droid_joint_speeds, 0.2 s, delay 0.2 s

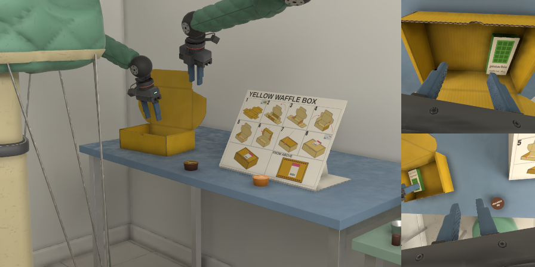R joints 81 28 -105 124 56 -61 -96, 560 99 310, 19 35 -92, 38 -89 -26, 26. L joints 42 74 -83 124 39 -62 76, 525 408 139, 24 6 -97, -22 98 0, 64. Torso joints 931. Base. Camera -364 -1690 509, 46 87 -19, 88 -47 -1

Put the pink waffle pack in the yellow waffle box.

[0.00, 0.00, 0.00, 0.01, -0.01, -0.01, 0.01, 0.76, 0.30, -0.57, -0.04, -0.39, 0.56, -0.31, -1.19, 0.42, 0.001, 0.000, 0.000, 0.00]
